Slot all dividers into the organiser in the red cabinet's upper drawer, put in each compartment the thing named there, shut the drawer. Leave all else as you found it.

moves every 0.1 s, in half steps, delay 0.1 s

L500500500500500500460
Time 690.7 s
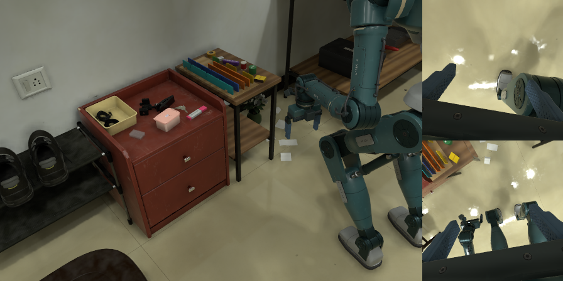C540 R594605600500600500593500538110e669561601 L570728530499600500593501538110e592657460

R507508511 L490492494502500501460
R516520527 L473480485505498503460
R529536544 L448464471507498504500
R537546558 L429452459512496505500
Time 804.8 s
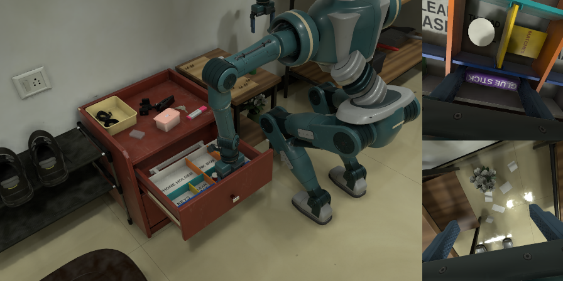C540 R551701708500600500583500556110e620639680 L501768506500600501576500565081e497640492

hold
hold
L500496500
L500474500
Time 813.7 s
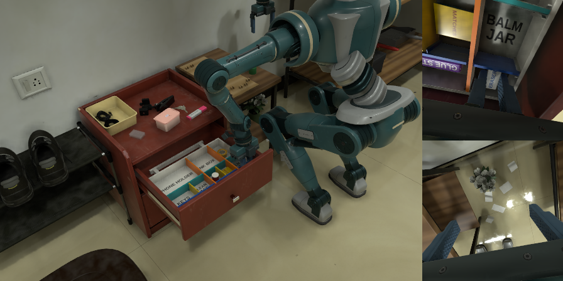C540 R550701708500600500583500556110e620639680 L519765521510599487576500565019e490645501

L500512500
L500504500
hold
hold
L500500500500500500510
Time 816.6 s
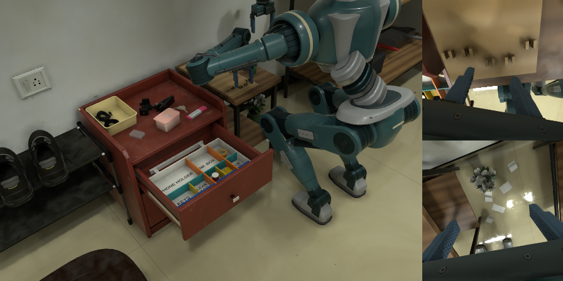C540 R550701708500600500583500556110e620639680 L521714603503600496595498532057e480661542

L542478621505516504500
L540480613505516502500e534498615
L531484588505512502500e529490584
L521490561504508503500
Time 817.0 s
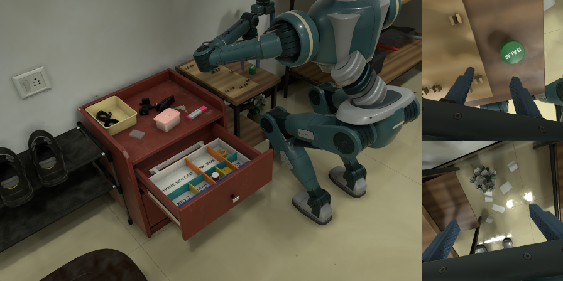C540 R550701708500600500583500556110e620639680 L530709629501600498598499521057e486664570

L510496531
L503498510502502499500
hold
hold
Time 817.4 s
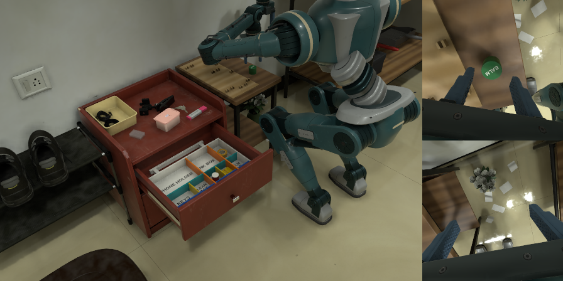C540 R550701708500600500583500556110e620639680 L533708637500600499599500517057e489663578

L498522501
L497544499
L499550498
L499540498501500502471
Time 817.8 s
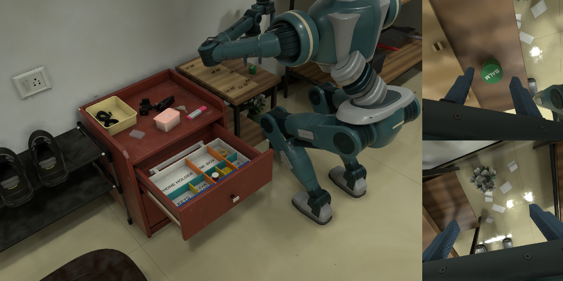C540 R550701708500600500583500556110e620639680 L533711637500600500599500517057e489665577

L500524500
hold
hold
hold
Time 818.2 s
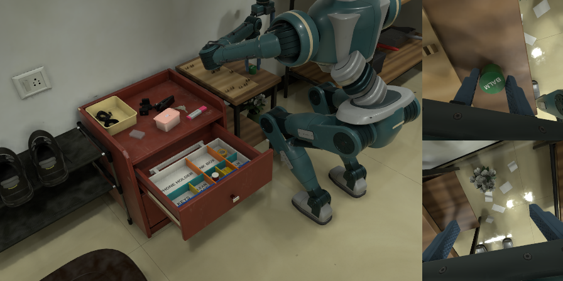C540 R550701708500600500583500556110e620639680 L533718637500600500599500517037e490667576

hold
L500496500
L500472500
L495446496500500500490
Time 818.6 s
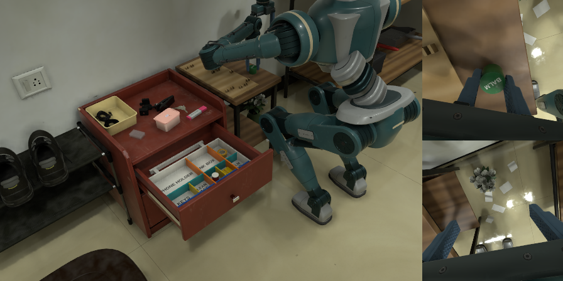C540 R550701708500600500583500556110e620639680 L533717637500600500599500517036e490667576

L480438472500502500500
L463446440499504498500
L448470415499506498500
L437496400500508500500
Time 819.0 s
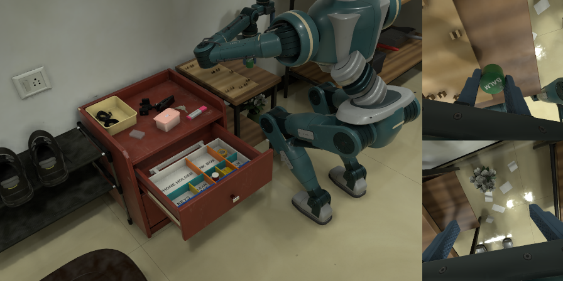C540 R550701708500600500583500556110e620639680 L527705629500600501599500515036e485662571

L431508392498508501500
L431506392498508501500e481468358
L431506392497508499500e493454356
L433508391500508500500
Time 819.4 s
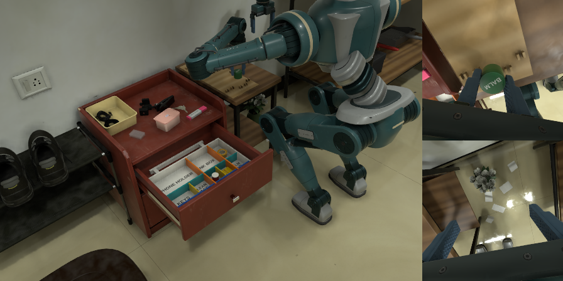C540 R550701708500600500583500556110e620639680 L513706605500600501600500509036e479657543

L433512391500508500500
L434516393498508501500
L440526392498508501500
L455540390500508500500
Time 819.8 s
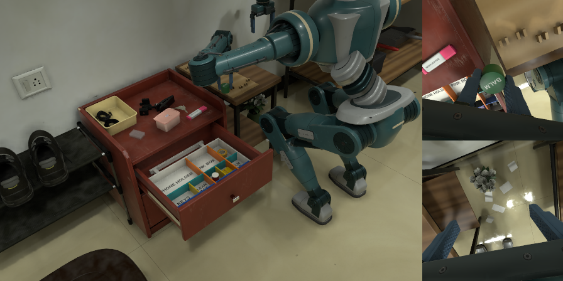C540 R550701708500600500583500556110e620639680 L499709582500600500600500502036e484646512

L486558397500506500500
L515572401498506501500
L531578404498506501500
L536580406500504500500e528470472
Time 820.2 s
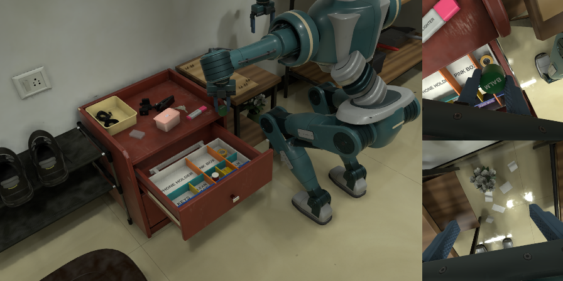C540 R550701708500600500583500556110e620639680 L498722560499600500600501497036e495633495

L539578407500504500500
L538578410500506500500
L534582416
L527580431500504500500
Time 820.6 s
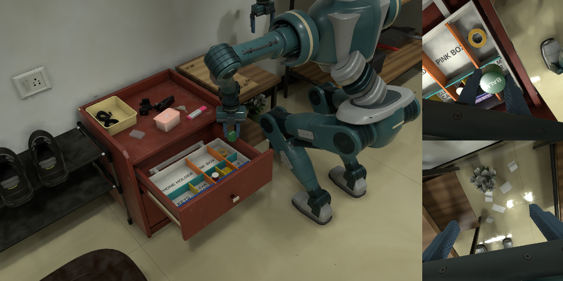C540 R550701708500600500583500556110e620639680 L505740540499600500600501494036e499628491

L517566459
L509550484500502500500
L503528496
hold
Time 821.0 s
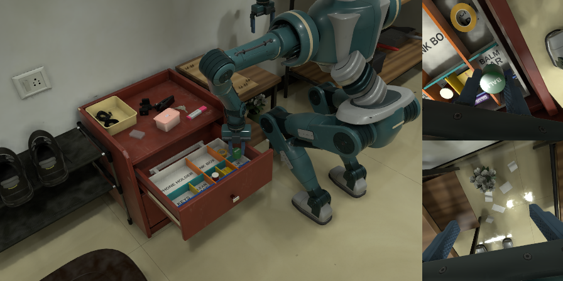C540 R550701708500600500583500556110e620639680 L509753533500600501600501492036e495634495

hold
hold
hold
L500518500
L500538500
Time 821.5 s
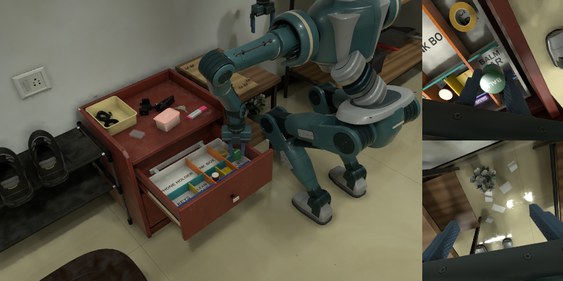C540 R550701708500600500583500556110e620639680 L509754533499600500600501492036e495635495

L501550502
L501550502
L500540500
L500528500
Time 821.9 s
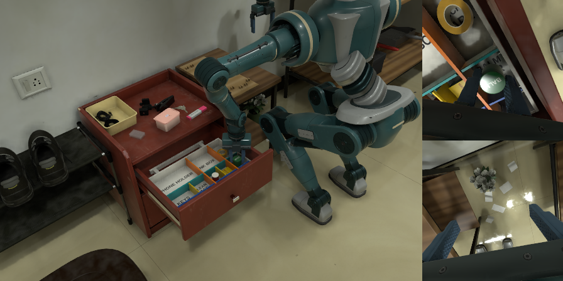C540 R550701708500600500583500556110e620639680 L509764533499600501600501492036e491643500

L502514499
hold
L499500498
hold
L500500500499500498510
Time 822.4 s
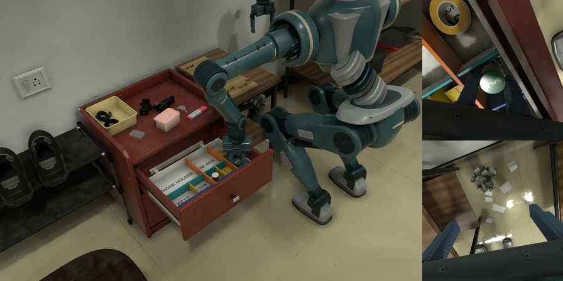C540 R550701708500600500583500556110e620639680 L509767533499600500600501492036e490646502

L500500500500500500506
hold
hold
L500496500
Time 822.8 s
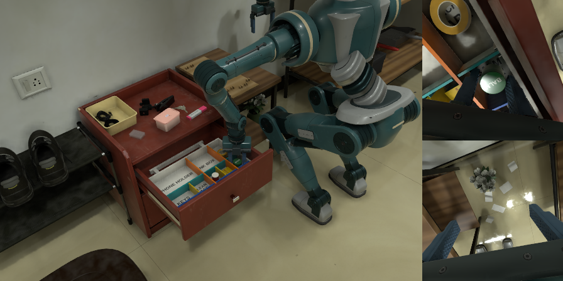C540 R550701708500600500583500556110e620639680 L509767533499600500600501492042e490646502

L500472500
L498444501
L496420502
L488404504500502500540e544424451
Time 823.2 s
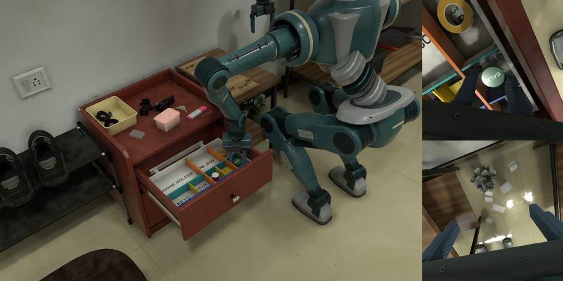C540 R550701708500600500583500556110e620639680 L509761532499600500600501492042e492641499

L461406516500510500540e544428459
L430418531500518500540e532446476
L411428536499522498537e518464491
L400434542499524498500e507480496
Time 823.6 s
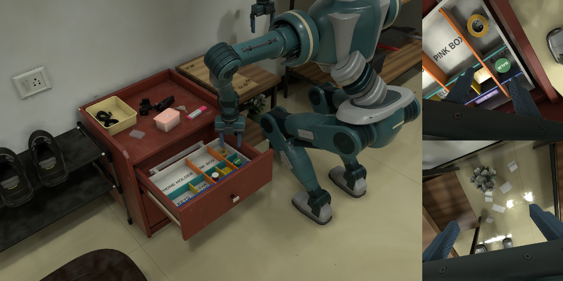C540 R550701708500600500583500556110e620639680 L501741536499600500599501485060e500627491

L395436545500524500500e500498500
L395436545501526502500e495512503
L395438545500526500500
L392440544500526500500
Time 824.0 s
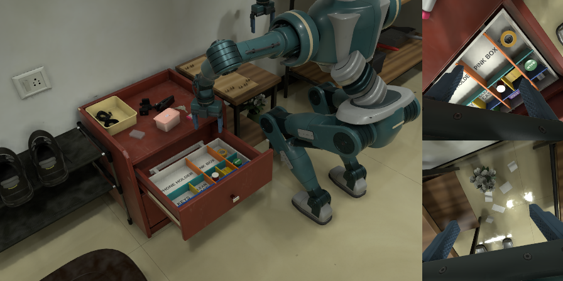C540 R550701708500600500583500556110e620639680 L479727545500600500595500467088e500625491

L395448545500526500500
L390454545501526502500
L390462545500528500500
L398470543500526500500
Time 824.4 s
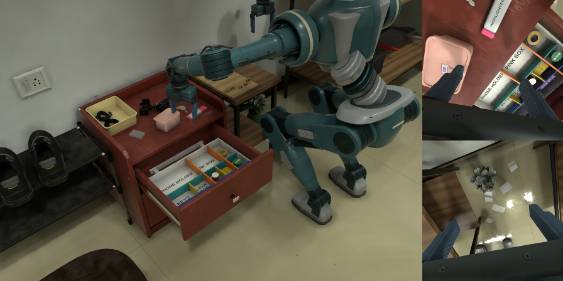C540 R550701708500600500583500556110e620639680 L456715554500600500586500450088e494633496

L430498531499518503500
L461522516499510503500
L482522505
hold
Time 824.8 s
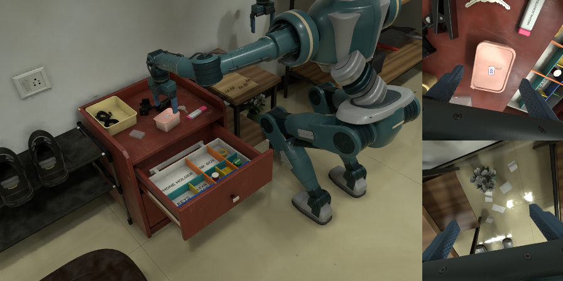C540 R550701708500600500583500556110e620639680 L440714561501600500578499438088e487642506

hold
hold
L505518497500498500500
L508534494500496500500
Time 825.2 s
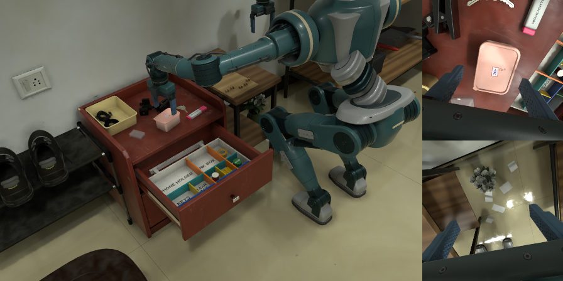C540 R550701708500600500583500556110e620639680 L439715561500600500578500438088e487643506

L507542496
L502540499
L500538500
L500532500500500500471
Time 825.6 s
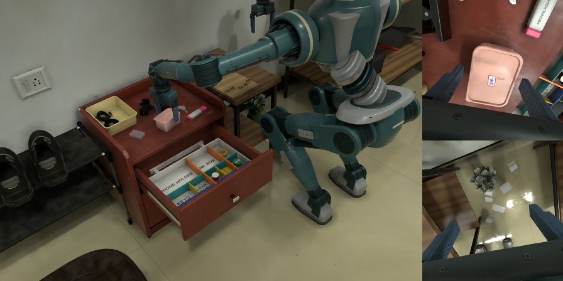C540 R550701708500600500583500556110e620639680 L440724560500600500579500439088e487644507

L500520500
hold
hold
hold
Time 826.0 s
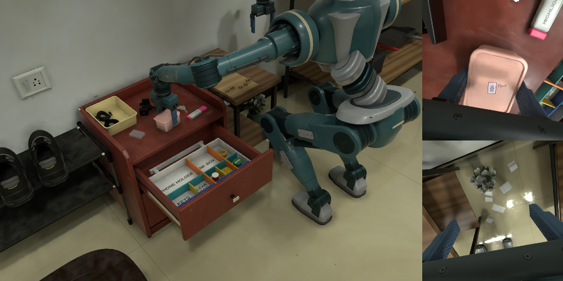C540 R550701708500600500583500556110e620639680 L440727560500600500579500439068e486646508

hold
L500494500
L500472500
L502448499
L513428491500502500500
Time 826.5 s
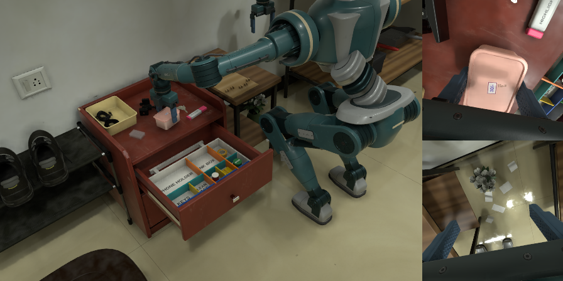C540 R550701708500600500583500556110e620639680 L440723560500600500579500439068e487645507

L530422480500504500500
L558450460500510500500
L583486442500514500500e552438436
L595516436500516500500e557440440
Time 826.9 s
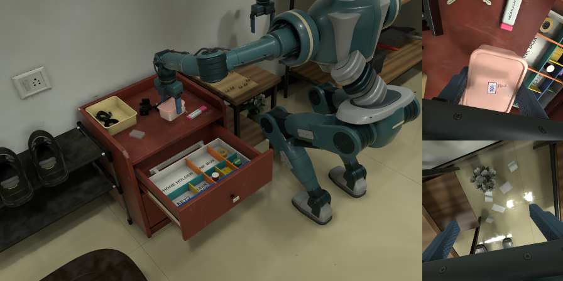C540 R550701708500600500583500556110e620639680 L450711554499600500576500435068e492635499

L596532437502516499500
L583558444501516497500
L569582452499512498500
L550600466499508498500
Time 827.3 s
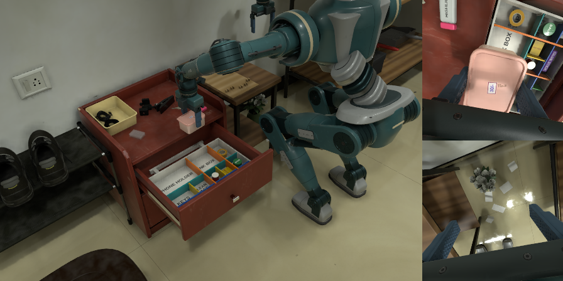C540 R550701708500600500583500556110e620639680 L467718542499600500569501427068e502624489

L533604478500506500500
L520602487500504500500
L512588493
L505568497
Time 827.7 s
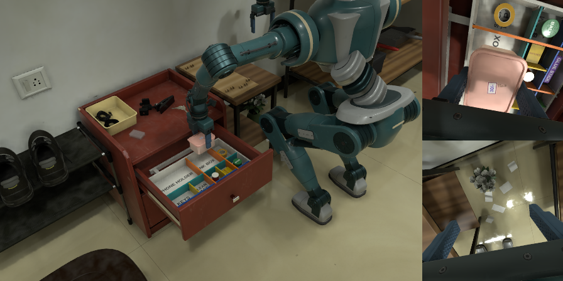C540 R550701708500600500583500556110e620639680 L475742537500600500565500424068e497629493

L502550499
L500526500
L500508500
hold
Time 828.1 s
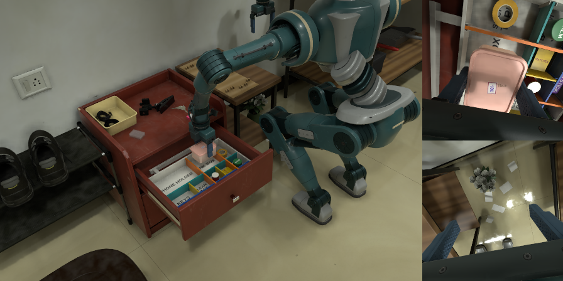C540 R550701708500600500583500556110e620639680 L476751537500600500565500424068e493635497

hold
L500518500500502500500
L500536500
L502550499
L501550502
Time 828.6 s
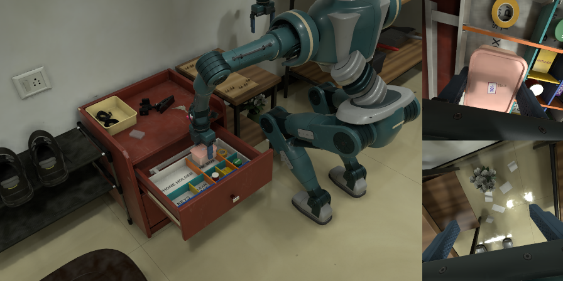C540 R550701708500600500583500556110e620639680 L476755537500600500565500424068e492638499

L501542502
L500528500
L500514500
hold
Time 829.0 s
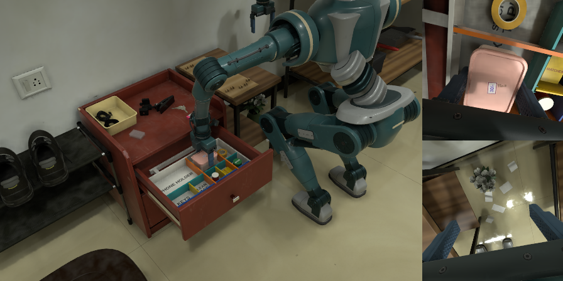C540 R550701708500600500583500556110e620639680 L476764537500600500565500424068e489644502

L500500500
hold
L499500498500500500510
L500500500500500500506
hold
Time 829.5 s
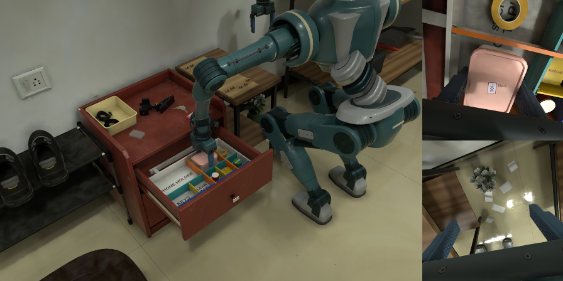C540 R550701708500600500583500556110e620639680 L476765537500600500565500424072e489645503

hold
L500496500
L500472500
L497444499
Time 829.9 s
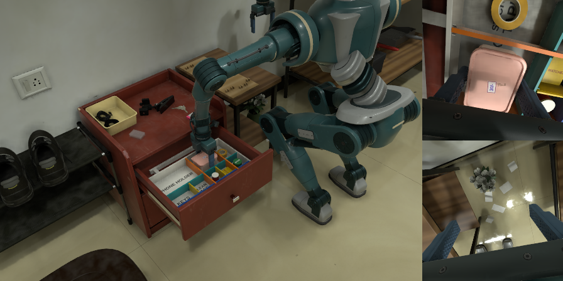C540 R550701708500600500583500556110e620639680 L476765537500600500565500424074e489645503

L498420501
L497404504500498500467e533440460
L494390506500492500500e541440458
L488382511500484500500e545444458
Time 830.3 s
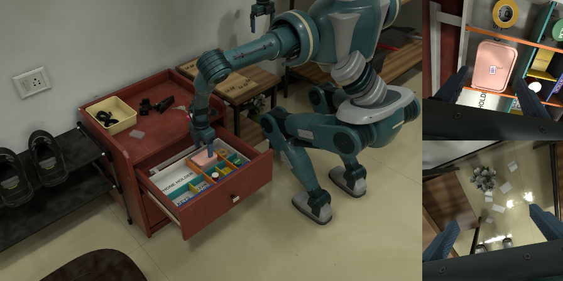C540 R550701708500600500583500556110e620639680 L475749537499600500565501424074e494634496

L477386521500472500500
L467398531500460500500
L458430540501448497500
L452462546501438497500
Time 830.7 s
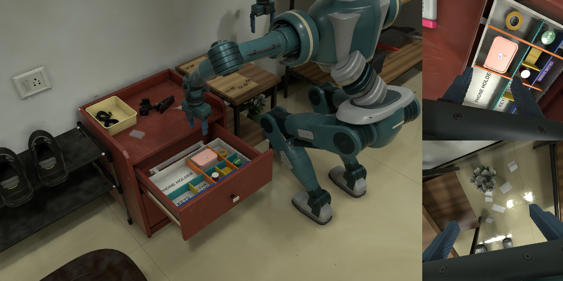C540 R550701708500600500583500556110e620639680 L471724541499600500578501438056e502625489

L449484550500436500500
L449488550500436500500
L449490550500436500500
L451490549500436500500
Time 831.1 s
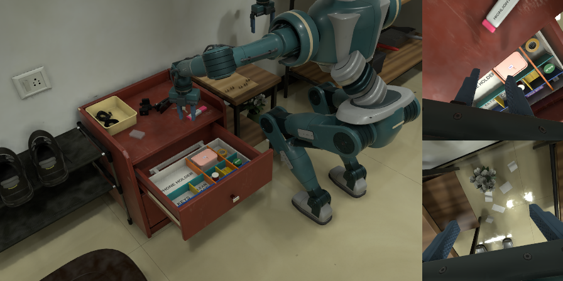C540 R550701708500600500583500556110e620639680 L461718551500600500598500480041e496631494

L451490549500436500500
L449490550501436502500
L449490550501438502500
L450490547500438500500
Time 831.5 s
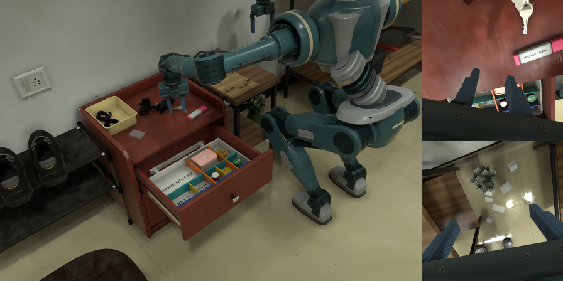C540 R550701708500600500583500556110e620639680 L450716562500600500596500528041e489640502

L450494547500436500500
L451498549500436500500
L453502548498438501500
L451504549499438503500
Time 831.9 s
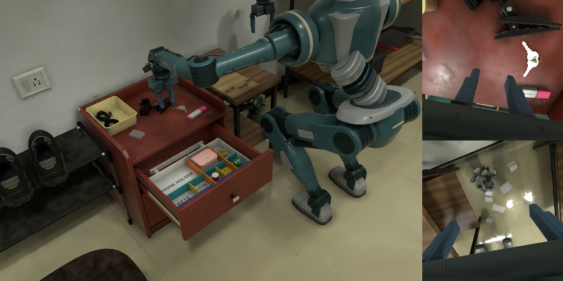C540 R550701708500600500583500556110e620639680 L439715572500600500573500569041e484648514

L450510547501438502500e482522568
L450512547500436500500
L450516547498438501500
L454520545499442503500
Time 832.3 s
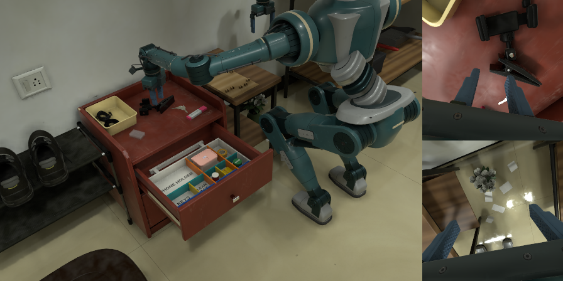C540 R550701708500600500583500556110e620639680 L428716582501600500533500594041e480654529

L462516536501454502500
L475512525501466502500
L486506512499482503500
hold
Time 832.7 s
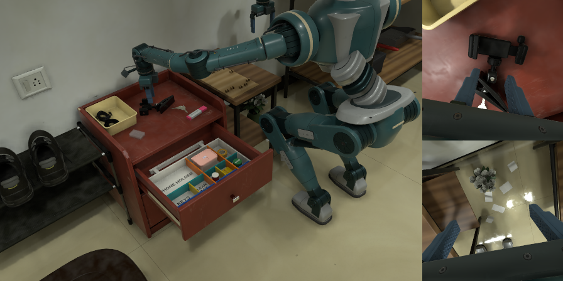C540 R550701708500600500583500556110e620639680 L421720589501600500501500600041e479657545

hold
hold
L497518499500502500500
L496534497500504500500
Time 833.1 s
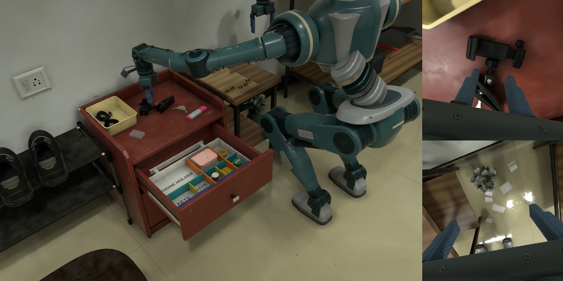C540 R550701708500600500583500556110e620639680 L420720590500600500495500600041e479657546

L498540496
L498538496
L500536500
L500532500500502500472
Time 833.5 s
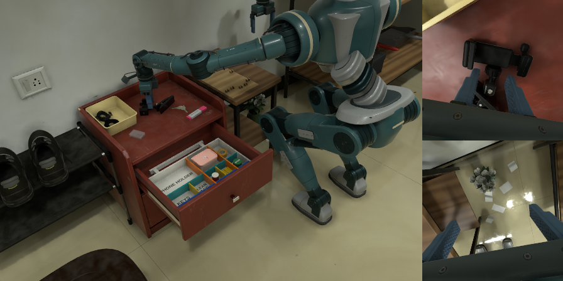C540 R550701708500600500583500556110e620639680 L419728590500600500497500600041e480660549

L500518500
L500506500
L500504500
hold
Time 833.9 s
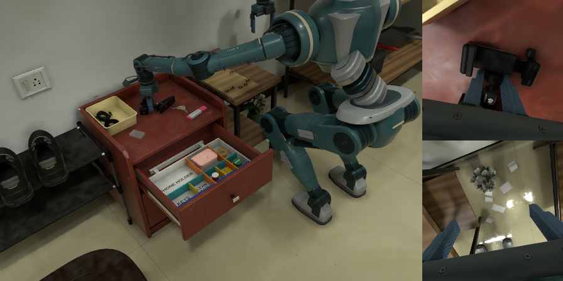C540 R550701708500600500583500556110e620639680 L419732590500600500498500600023e481662550

hold
L499500498
L499478498
L500450500
L500420500
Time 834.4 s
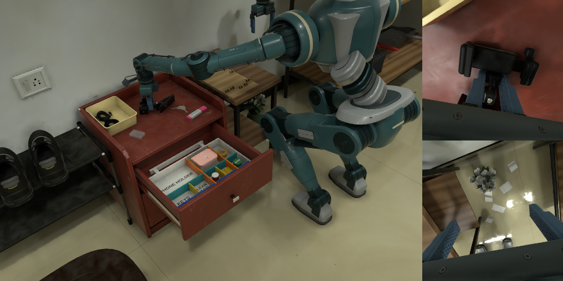C540 R550701708500600500583500556110e620639680 L419729590500600500498500600022e480661549

L503408494500498500500
L511414465502490499500
L519430433502484499500e501464404
L527460406500478500500e511466385
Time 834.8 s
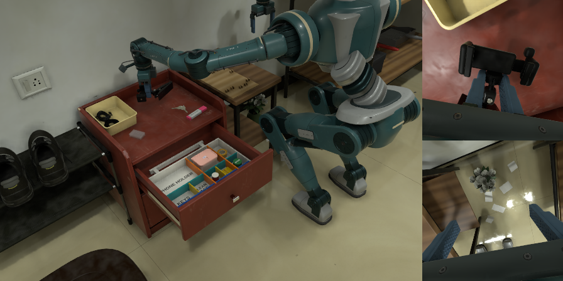C540 R550701708500600500583500556110e620639680 L420711585499600500493500600022e479655540

L536486393499474498500e523466381
L537504383501472497500
L537512383501470497500
L537520383500472500500
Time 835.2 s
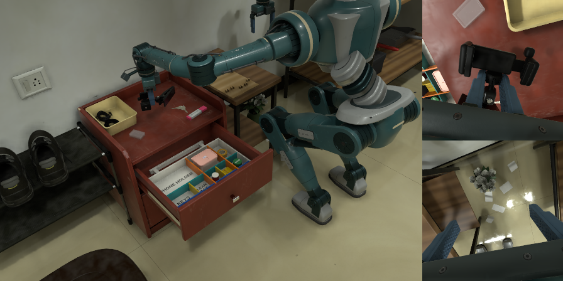C540 R550701708500600500583500556110e620639680 L428708562499600500475500597022e483647515

L536526385500472500500
L535530388502472499500
L535534388501472497500
L535534388499474498500
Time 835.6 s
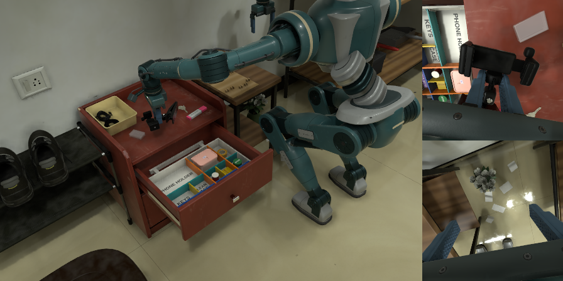C540 R550701708500600500583500556110e620639680 L435713541499600500457499590022e493635498

L535540391500476500500
L529560405500478500500
L523582424500482500500
L516600449498488501500
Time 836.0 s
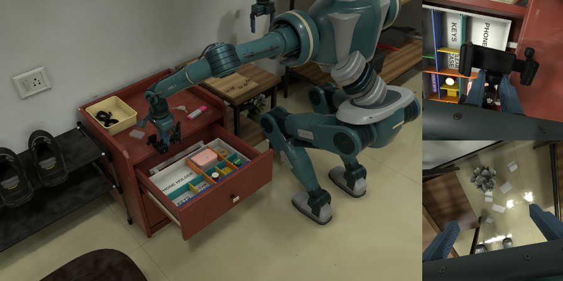C540 R551701708500600500583500556110e620639680 L443725516500600501440499580022e499627491

L511606469498492501500
L507602483
L503588489
L500568496
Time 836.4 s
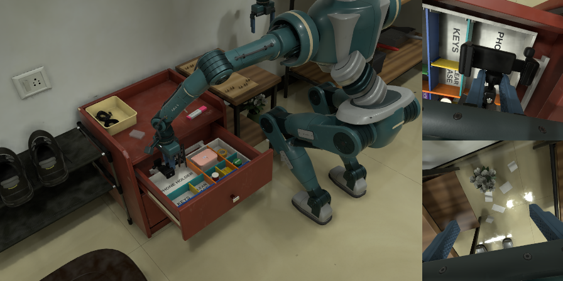C540 R550701708500600500583500556110e620639680 L445747510500600500436500576022e494635496

L499550498
L500528500
hold
hold
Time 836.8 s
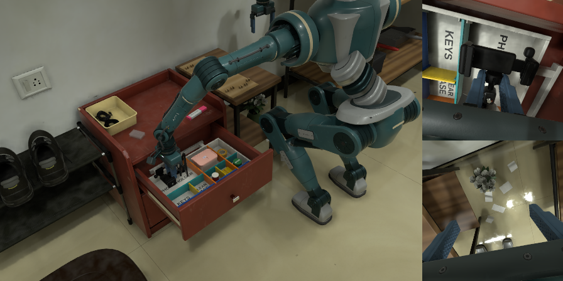C540 R550701708500600500583500556110e620639680 L445757509499600500436499577022e490643501

hold
L500516504
L501536506
L500550504
L500550500
